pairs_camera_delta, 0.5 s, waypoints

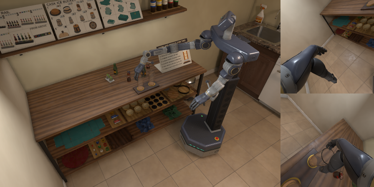R -2 -158 1923, 3 74 67, -71 49 -51, 76, tips 15 1 125, 24 93 125, 6 92 126, -10 41 64, -21 39 58. L 460 99 1568, 2 72 70, 98 -16 14, 96, tips 15 12 123, 21 -106 124, 4 -106 125, -13 -107 122, -28 -104 102. Base. Camera 1328, -3 -74 -67

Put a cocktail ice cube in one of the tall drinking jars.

R: position x=-1 y=-22 z=-20 grip=+1 thumb thumb_x=+0 thumb_y=+0 thumb_z=+0 index index_x=+0 index_y=+0 index_z=+0 middle middle_x=+0 middle_y=+0 middle_z=+0 ring ring_x=+0 ring_y=+0 ring_z=+2 little little_x=+0 little_y=+0 little_z=+0 | L: rotation rx=-0.1 ry=-0.1 rz=-0.1 | base forward=+0 left=+0 turn_left=+0.0
